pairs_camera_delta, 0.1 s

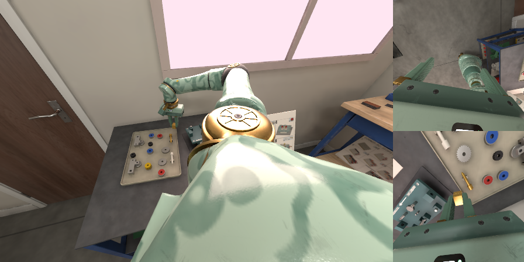R -124 -38 728, -1 73 68, -99 -11 10, 19. L -496 325 -100, -1 74 67, 27 -65 71, 110. Base. Head -74 42. Camera 597, 0 -74 -67

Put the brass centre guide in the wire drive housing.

R: position x=+34 y=-9 z=-1 rotation rx=-0.1 ry=-16.3 rz=-15.7 grip=-19 | L: position x=+0 y=+0 z=+0 | base forward=+0 left=+0 turn_left=+0.0
